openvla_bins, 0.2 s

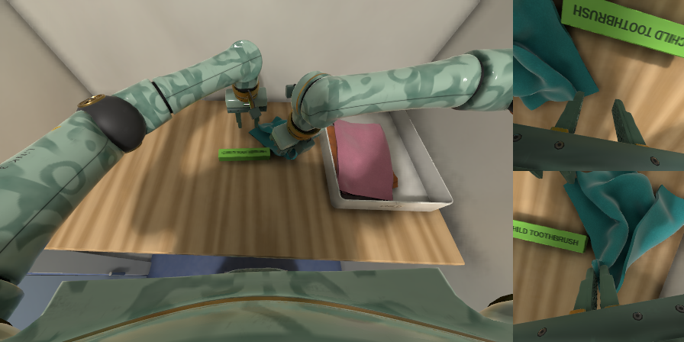R 80 -59 503, -12 28 95, 89 -40 23, 6. L -28 -156 596, 0 43 90, -100 5 -3, 42. Base. Camera 484, 0 -50 -87

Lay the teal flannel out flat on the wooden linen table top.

128 128 128 128 128 128 9 128 130 133 128 128 128 97 128 128 128
